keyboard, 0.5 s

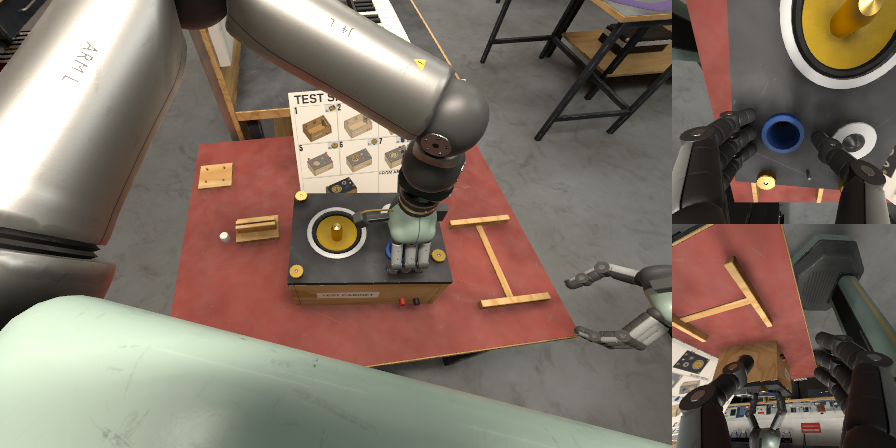R 429 509 147, -57 82 7, -12 1 -99, 70, tips 0 -45 145, 23 44 147, 0 43 147, -23 43 147. L 121 508 265, 0 100 0, -5 0 100, 62, tips 0 41 145, 23 -39 147, 0 -39 147, -23 -39 147. Base. Camera 1472, 0 85 53, 100 0 0

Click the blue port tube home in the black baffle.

L> f2 x12 thumb 0 -7 0 index 0 7 0 middle 0 7 0 ring 0 8 0
